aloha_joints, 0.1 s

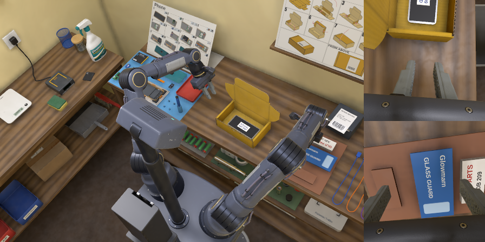R joints 4 32 -1 84 -22 64 -84, 521 -291 104, 0 0 -100, 100 -2 0, 99. L joints 18 33 20 80 -6 71 -93, 521 201 141, -4 -42 -91, -100 10 0, 26. Torso joints 447. Base. Camera -317 -519 1511, 38 44 -81, 60 -79 -15
[0.306, 0.582, 0.348, 1.395, -0.112, 1.235, -1.631, 0.24, 0.077, 0.553, -0.015, 1.464, -0.381, 1.116, -1.470, 0.90, 0.447, 0.000, 0.000, 0.000]

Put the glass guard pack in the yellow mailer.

[0.306, 0.582, 0.348, 1.396, -0.112, 1.235, -1.632, 0.24, 0.143, 0.590, -0.013, 1.384, -0.375, 1.135, -1.573, 0.90, 0.447, 0.000, 0.000, 0.000]
